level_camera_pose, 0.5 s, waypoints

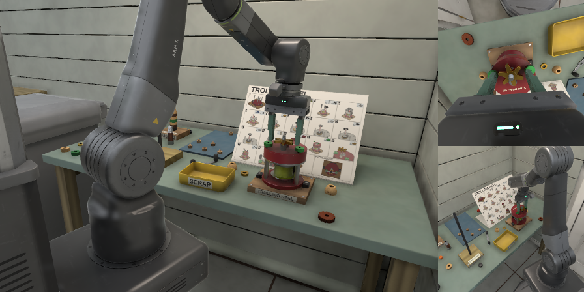R 186 252 795, 0 100 0, -87 0 49, 64. Base. Camera 417, 1 33 94, 100 -2 0
R546563449500600500413500549064 B500500500

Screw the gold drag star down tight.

R546563449500600500418500443064
